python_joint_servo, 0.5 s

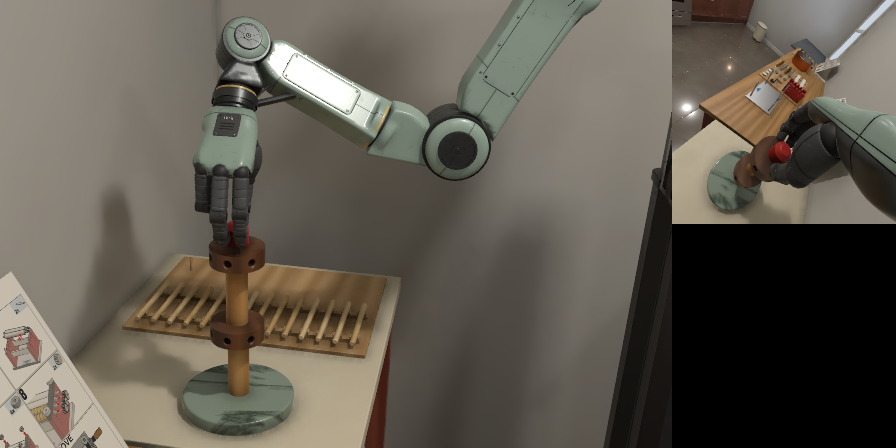R joints -9 22 97 39 -109 -68, 552 199 293, 1 0 -100, -6 100 0, 40, tips 19 26 149, 31 85 150, 8 86 150, -13 48 80. Torso joints 843. Camera 246 1213 712, 15 -92 -36, -98 -17 3
arm.servo_j([-0.155, 0.377, 1.692, 0.686, -1.903, -1.191])
arm.gripper.move(0.040)
arm.move_thumb(0.019, 0.026, 0.149)
arm.move_index(0.031, 0.085, 0.150)
arm.move_middle(0.008, 0.086, 0.150)
arm.move_ring(-0.013, 0.048, 0.080)
torso.move(0.843)

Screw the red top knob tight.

arm.servo_j([-0.160, 0.433, 1.602, 0.719, -1.981, -1.330])
arm.move_ring(-0.013, 0.048, 0.079)
